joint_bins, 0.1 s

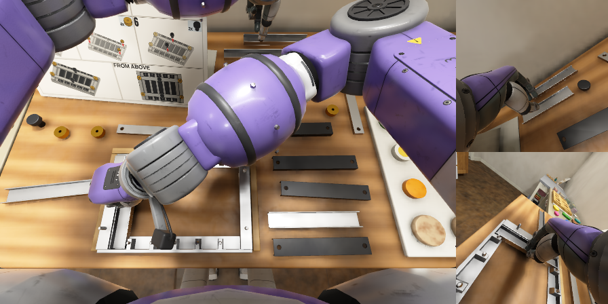R joints 95 3 -107 126 35 -56 48, 193 188 25, 0 9 -100, 3 100 9, 0, tips 16 43 124, 25 53 125, 7 53 125, -10 43 56. L joints 104 8 -89 83 45 -79 78, 571 -79 88, 0 0 -100, -100 2 0, 12, tips 15 -33 125, 23 -60 126, 6 -60 125, -10 -40 66. Torso joints 456. Base. Head 0 69. Camera 131 0 436, 36 0 -93, 0 -100 0

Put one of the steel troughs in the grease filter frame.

128 128 128 128 128 128 128 0 128 128 128 128 128 128 128 128 128 128 128 128 128 128 128 128 128 128 128 33 128 128 128 128 128 128 128 128 128 128 128 128 128 128 128 128 128 128
